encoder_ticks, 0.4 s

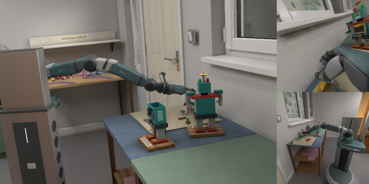R joints 89 72 48 -12 73, 109 -882 128, 59 -70 -41, -76 -65 3, 37, tips 15 21 124, 24 72 125, 6 73 126. Torso joints 555. Base. Camera -1686 -757 557, 97 9 -22, 8 -99 -8
3063,2873,2594,1907,2883,37,15,21,124,24,72,125,6,73,126,555,0,0,2048

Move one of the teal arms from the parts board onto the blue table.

3064,2923,2575,1852,2862,37,15,21,124,24,73,125,7,73,125,555,0,0,2048
